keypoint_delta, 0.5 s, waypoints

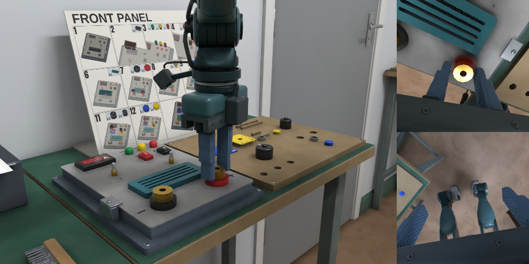R 527 -1 835, 0 100 0, 99 0 15, 110. L 25 225 535, 0 100 0, 57 0 82, 34. Base. Camera 269, 0 30 95, 100 1 0

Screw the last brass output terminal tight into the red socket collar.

R500500500 L500500500444500504557500497 B500500500
